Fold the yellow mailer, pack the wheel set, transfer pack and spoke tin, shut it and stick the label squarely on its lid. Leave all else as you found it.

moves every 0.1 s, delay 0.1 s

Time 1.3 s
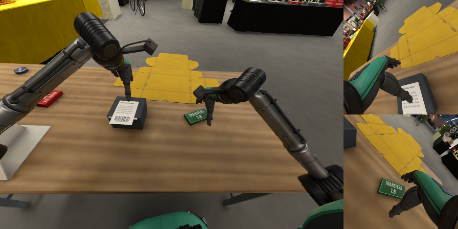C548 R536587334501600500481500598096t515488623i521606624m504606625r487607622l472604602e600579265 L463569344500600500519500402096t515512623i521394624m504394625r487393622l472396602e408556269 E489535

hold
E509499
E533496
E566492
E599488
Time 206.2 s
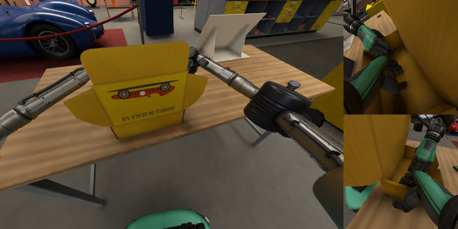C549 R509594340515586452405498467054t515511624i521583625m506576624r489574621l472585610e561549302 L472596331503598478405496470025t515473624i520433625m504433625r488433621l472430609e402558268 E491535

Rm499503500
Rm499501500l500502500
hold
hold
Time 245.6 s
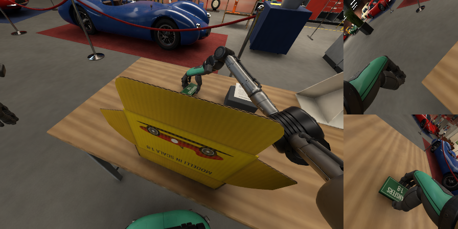C549 R529599382498600497417500556054t516512625i521580625m504580625r488579622l473577609e575562294 L376579311502600503577500436000t513460623i521451625m504449625r488450622l472447609e372531210 E491535

Rt500520497i500487499m500492499l500498500
R500499500
R501495500
R501488500e504494501
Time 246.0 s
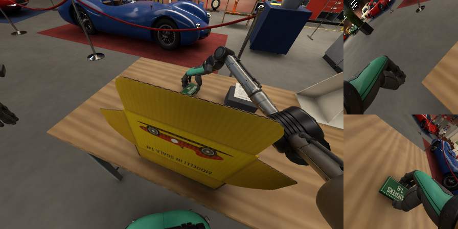C549 R529599382498600497417500556052t516512625i521579626m504579625r487579622l473576609e575562294 L376579311502600503577500436000t513460623i521451625m504449625r488450622l472447609e372531210 E491535

R500476500e505490503
R499467500e503487504
R500462500
R501464500
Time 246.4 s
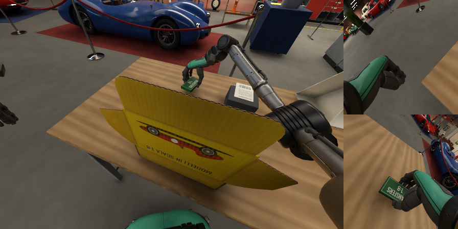C549 R529588382498600497417500556052t516512625i521579626m504579625r487578622l473576609e576558295 L376579311502600503577500436000t513460623i521451625m504449625r488450622l472447609e372531210 E491535

R500478499 Li501498500
Rt499521497
hold
Li500498500
R500496500 Li500498500
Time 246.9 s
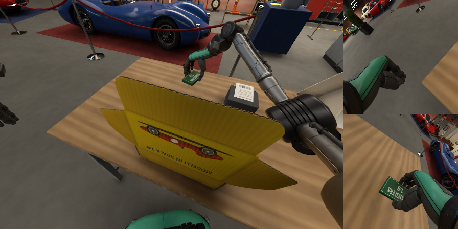C549 R529580382498600497417500556052t516512625i521579626m504579625r487579622l473576609e576554296 L376579311502600503577500436000t513460623i522451625m504449625r488450622l472447609e372531210 E491535

R500483500 Li500498500
R500469500
R500462499
R501461499
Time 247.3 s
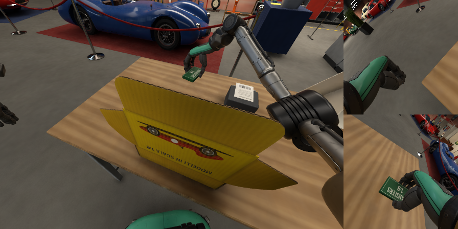C549 R529571382498600497417500556052t516512625i521579626m504579625r487579622l473576609e575549298 L376579311502600503577500436000t513460623i522451625m504449625r488450622l472447609e372531210 E491535

R501461500
R500464500
R499477499
R500492499
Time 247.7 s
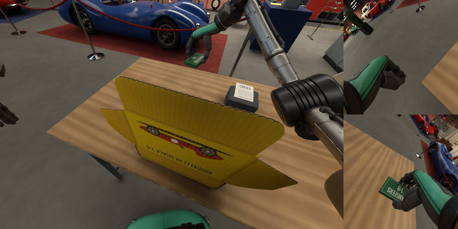C549 R529557382498600497417500556052t516512625i521579626m504579625r487579622l473576609e574543300 L376579311502600503577500436000t513460623i522451625m504449625r488450622l472447609e372531210 E491535

hold
hold
hold
hold
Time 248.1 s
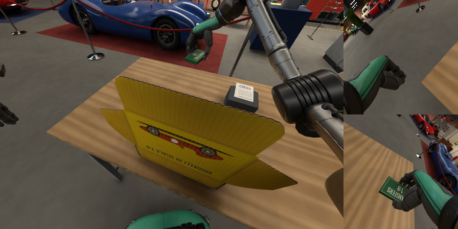C549 R529555382498600497417500556052t516512625i521579626m504579625r487579622l473576609e573542300 L376579311502600503577500436000t513460623i522451625m504449625r488450622l472447609e372531210 E491535

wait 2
B500500497
B499500489
B497501477
B495502465
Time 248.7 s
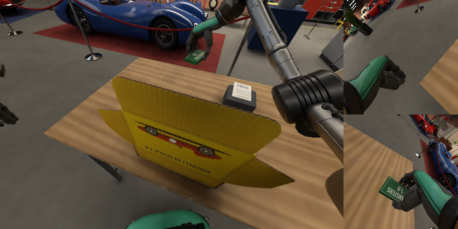C549 R529555382498600497417500556052t516512625i521579626m504579625r487579622l473576609e573542301 L376579311502600503577500436000t513460623i522451625m504449625r488450622l472447609e373531209 E491535

B494502454
B493502444
B492503436
R501500499 B492504430
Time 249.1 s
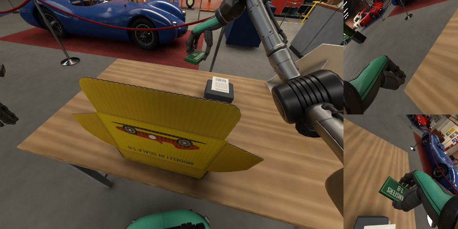C549 R529555382498600497417500556052t516512625i521579626m504579625r487579622l473576609e571541302 L376579311502600503577500436000t513460623i522451625m504449625r488450622l472447609e372531207 E491535

B491504426
B491504423
B491504423
B491503425
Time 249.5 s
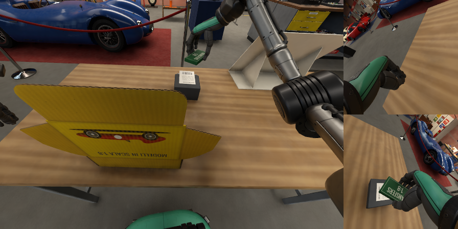C549 R529555382498600497417500556052t516512625i521579626m504579625r487579622l473576609e571542303 L376579311502600503577500436000t513460623i522451625m504449625r488450622l472447609e372531207 E491535

B491503429
B492503435
B493503443
R499499500 B494502453
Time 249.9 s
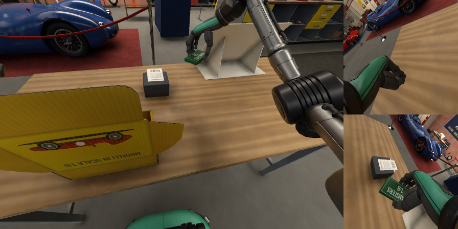C549 R529555382498600497417500556052t516512625i521579626m504579625r487579622l473576609e573542300 L376579311502600503577500436000t513460623i522451625m504449625r488450622l472447609e372531210 E491535

B496502464
B497501475
B499500487
hold
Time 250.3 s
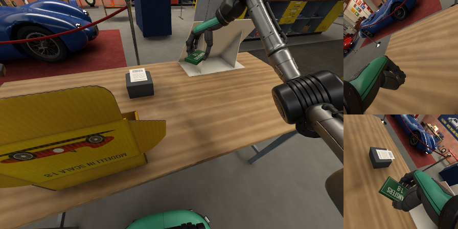C549 R529555382498600497417500556052t516512625i521579626m504579625r487579622l473576609e573542301 L376579311502600503577500436000t513460623i522451625m504449625r488450622l472447609e372531210 E491535

hold
hold
hold
hold
hold
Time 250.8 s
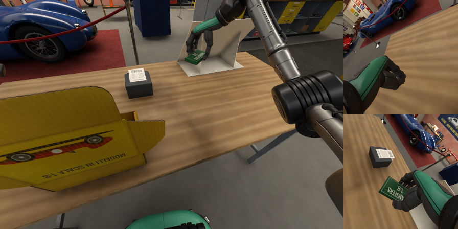C549 R529555382498600497417500556052t516512625i521579626m504579625r487579622l473576609e574542300 L376579311502600503577500436000t513460623i522451625m504449625r488450622l472447609e372531210 E491535

R498500497500499500500
R486503484499494500500
R473505471499489500500t498521497i499488498r501496500
R466507464499486500500
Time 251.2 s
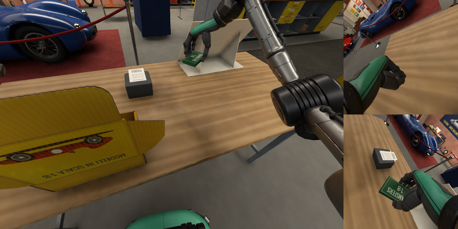C549 R525556377498600496414501551052t515512625i521579626m504579625r487579622l473576609e574543300 L376579311502600503577500436000t513460623i522451625m504449625r488450622l472447609e372531210 E491535

R466507463498485500500
R466507463498485500500
R465507463498486501500
R465507462498486501500
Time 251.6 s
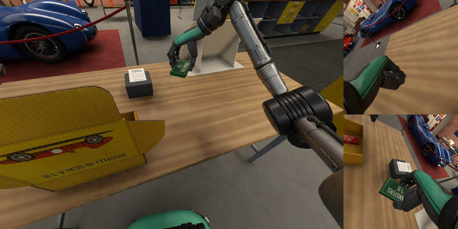C549 R510559361500600494405501531052t514512625i520579625m504579625r488579622l473576609e573551298 L376579311502600503577500436000t513460623i522451625m504449625r488450622l472447609e372531210 E491535

R466507463498485500500t501522497m500494499
R466507463498485500500
R466507464498486500500
R466506463498486500500
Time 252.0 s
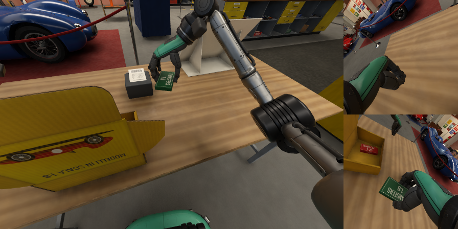C549 R495562345501600492400502510052t515512625i520579625m504579625r488579622l473576609e568556298 L376579311502600503577500436000t513460623i522451625m504449625r488450622l472447609e372531210 E491535

R466507463498486500500
R466507464498486501500
R466506464498486501500e482504500
R467506463498486500500e485498501
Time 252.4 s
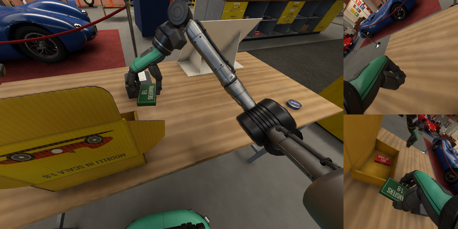C549 R478566327503599490401501486052t515512625i520579625m504579625r488579622l473576609e558560297 L376579311502600503577500436000t513460623i522451625m504449625r488450622l472447609e372531210 E491535

R467506463499485500500e488490504
R466507464499486500500e486489504
R466508464498486500500e479496501
R466507464498486501500e473501498
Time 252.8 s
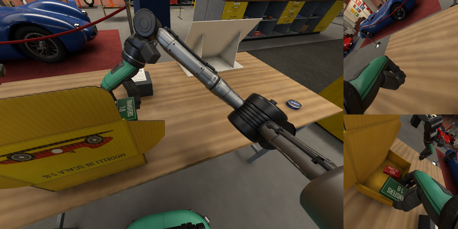C549 R465569313505599489406502467052t515512625i520579625m504579625r488579622l473576609e553557299 L376579311502600503577500436000t513460623i522451625m504449625r488450622l472447609e372531210 E491535

R469506466498487501500
R481503478499492500500
R494501492
hold
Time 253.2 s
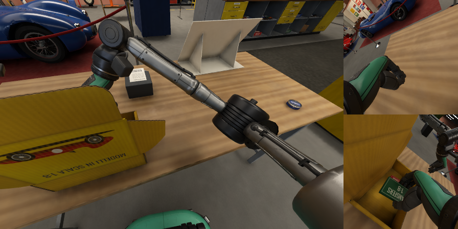C549 R455571302507599488412501453052t515512625i520579625m504579625r488579622l473576609e543557298 L376579311502600503577500436000t513460623i522451625m504449625r488450622l472447609e373531210 E491535

hold
Rt502522497
hold
R501508498 Li500499500
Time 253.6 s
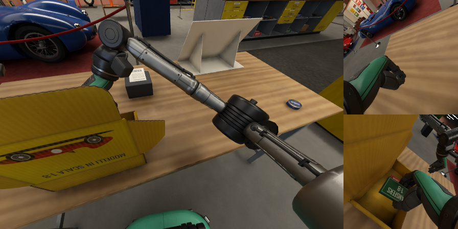C549 R455571302507599488412500453052t516512625i520579625m504579625r488578622l473576609e543557297 L376579311502600503577500436000t513460623i522451625m504449625r488450622l472447609e373531210 E491535

R503523496 Lt501496499
R504534494
R504536494
R503535496
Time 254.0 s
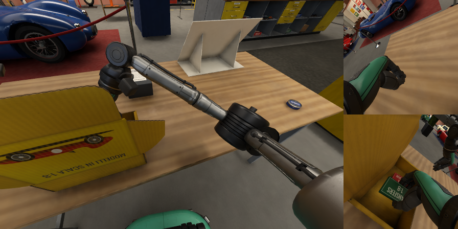C549 R456582300507599488412500453052t516512625i520579625m504579625r488578622l473576609e545562296 L376579311502600503577500436000t513460624i522451625m504449625r488450622l472447609e372531210 E491535

R501535498
R500529500
R500520500
R500510500500500501500t499522496
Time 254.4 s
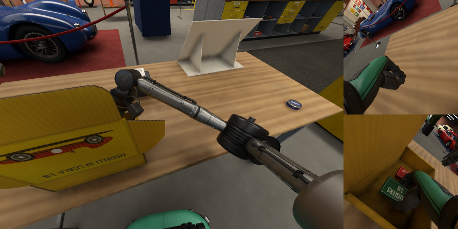C549 R457595299507599488412500453052t516512625i520579625m504579625r488578622l473576609e548569293 L376579311502600503577500436000t513460624i522451625m504449625r488450622l472447609e373531210 E491535

hold
R500500500
R500500500
hold
